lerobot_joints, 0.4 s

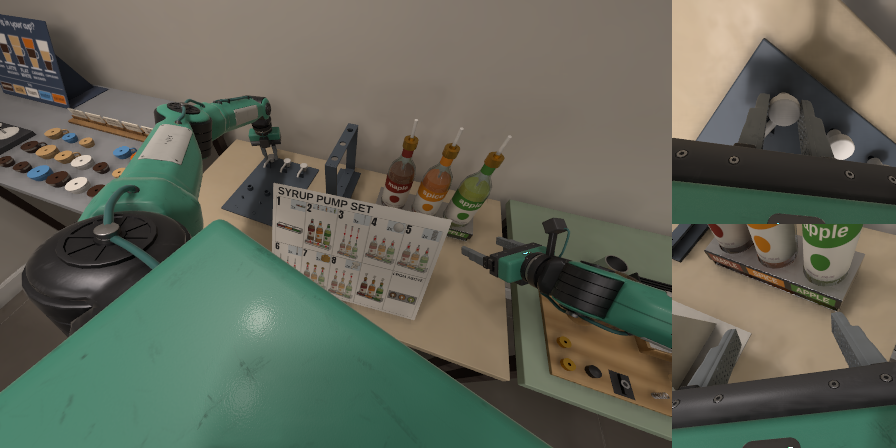R joints 92 47 -120 119 -153 24 -117, 567 -84 171, 49 61 -63, 78 -63 0, 90. L joints 71 55 -96 34 103 -68 18, 615 722 39, 1 0 -100, 65 -76 1, 28. Torso joints 625. Base. Head 35 54. Camera 115 43 686, 47 33 -82, 57 -82 0
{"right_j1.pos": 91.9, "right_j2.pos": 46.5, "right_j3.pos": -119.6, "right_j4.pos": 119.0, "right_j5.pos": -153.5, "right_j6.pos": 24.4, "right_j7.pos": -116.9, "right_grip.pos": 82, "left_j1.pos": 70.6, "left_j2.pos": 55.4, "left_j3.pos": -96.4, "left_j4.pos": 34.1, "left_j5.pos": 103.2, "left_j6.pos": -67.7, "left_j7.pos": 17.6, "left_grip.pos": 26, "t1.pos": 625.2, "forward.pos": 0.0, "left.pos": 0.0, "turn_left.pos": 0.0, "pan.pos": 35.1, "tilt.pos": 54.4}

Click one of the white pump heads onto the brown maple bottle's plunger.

{"right_j1.pos": 91.9, "right_j2.pos": 46.6, "right_j3.pos": -119.6, "right_j4.pos": 119.1, "right_j5.pos": -153.5, "right_j6.pos": 24.5, "right_j7.pos": -116.9, "right_grip.pos": 82, "left_j1.pos": 74.3, "left_j2.pos": 59.1, "left_j3.pos": -96.4, "left_j4.pos": 41.5, "left_j5.pos": 100.3, "left_j6.pos": -70.3, "left_j7.pos": 21.9, "left_grip.pos": 17, "t1.pos": 625.2, "forward.pos": 0.0, "left.pos": 0.0, "turn_left.pos": 0.0, "pan.pos": 35.0, "tilt.pos": 54.4}
